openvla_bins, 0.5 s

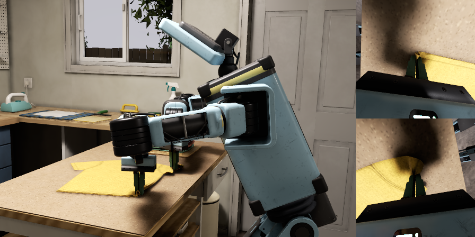R -17 198 1513, -1 99 13, 81 9 -58, 5. L -132 246 1242, -1 99 15, -99 -2 13, 4. Base. Camera 1291, 3 -99 -15

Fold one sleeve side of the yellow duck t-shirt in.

117 103 126 122 103 113 15 124 119 128 126 131 112 15 128 128 128
